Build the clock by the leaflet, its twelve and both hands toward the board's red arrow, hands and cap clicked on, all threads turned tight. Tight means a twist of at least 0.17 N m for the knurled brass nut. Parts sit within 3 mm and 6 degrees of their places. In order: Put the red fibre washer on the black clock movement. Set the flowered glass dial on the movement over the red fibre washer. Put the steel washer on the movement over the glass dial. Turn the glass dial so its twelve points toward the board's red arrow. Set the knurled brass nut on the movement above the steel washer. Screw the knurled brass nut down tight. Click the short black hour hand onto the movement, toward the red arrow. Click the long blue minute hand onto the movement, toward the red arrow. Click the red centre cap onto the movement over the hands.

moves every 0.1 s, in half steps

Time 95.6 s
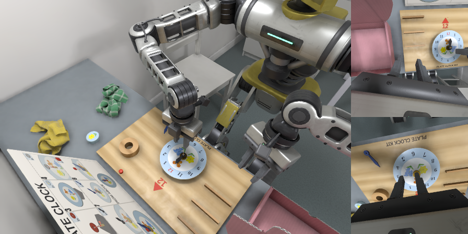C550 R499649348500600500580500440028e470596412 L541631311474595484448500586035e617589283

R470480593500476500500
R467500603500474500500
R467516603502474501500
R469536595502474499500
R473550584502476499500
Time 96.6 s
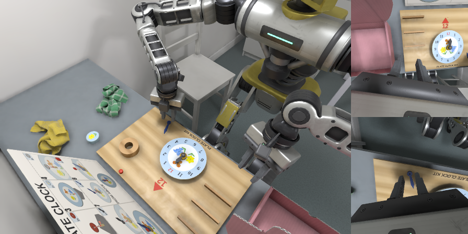C550 R488662382500600500595500469028e467596450 L541631311474595484448500586035e617589283

hold
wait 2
R502510501
R502520501
R502526501
R501524498
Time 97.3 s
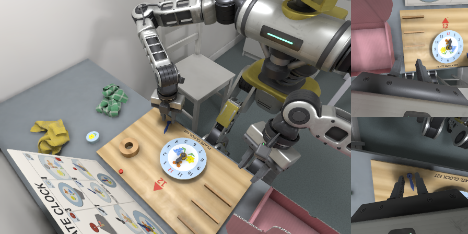C550 R488665382500600500595500469028e467597450 L541631311474595484448500586035e617589283

R500518500
R500510500
hold
hold
R500500500500498500472
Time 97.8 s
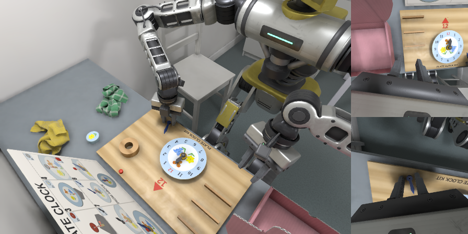C550 R488668382500600500595500469028e468598449 L541631311474595484448500586035e617589283

hold
R501500498500500500500
hold
hold
hold
